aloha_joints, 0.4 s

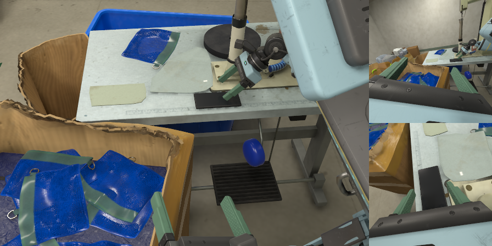R joints -18 23 62 126 -107 65 -29, 263 -560 55, 70 0 -72, 1 -100 1, 80. L joints 68 35 -18 129 -84 56 -42, 440 69 358, 19 -98 -7, -90 -14 -42, 110. Torso joints 369. Camera 483 382 841, -7 -71 -70, -100 9 0
[1.182, 0.611, -0.314, 2.250, -1.464, 0.976, -0.729, 1.00, -0.320, 0.395, 1.077, 2.202, -1.860, 1.142, -0.500, 0.73, 0.369]

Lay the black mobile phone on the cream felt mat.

[1.181, 0.611, -0.313, 2.250, -1.463, 0.976, -0.729, 1.00, -0.258, 0.413, 0.966, 2.154, -1.948, 1.092, -0.487, 0.73, 0.369]
